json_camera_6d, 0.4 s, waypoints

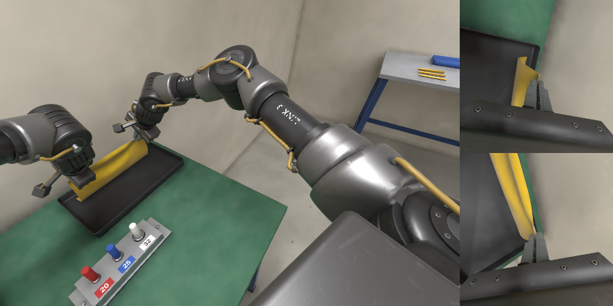R -340 -59 761, -53 34 78, -65 -75 -11, 2. L -465 71 617, -53 34 78, -65 -75 -11, 3. Base. Camera 586, 0 -74 -67
{"right": {"position": [-0.340, -0.059, 0.761], "rotation": [-0.547, 0.564, -0.619, -0.650, -0.751, -0.111], "gripper": 0.002}, "left": {"position": [-0.465, 0.071, 0.617], "rotation": [-0.542, 0.566, -0.621, -0.652, -0.749, -0.114], "gripper": 0.003}, "base": [0.000, 0.000, 0.000]}

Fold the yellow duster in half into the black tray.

{"right": {"position": [-0.290, -0.002, 0.772], "rotation": [-0.547, 0.563, -0.619, -0.692, -0.720, -0.044], "gripper": 0.004}, "left": {"position": [-0.425, 0.128, 0.628], "rotation": [-0.541, 0.566, -0.622, -0.695, -0.717, -0.048], "gripper": 0.006}, "base": [0.000, 0.000, 0.000]}
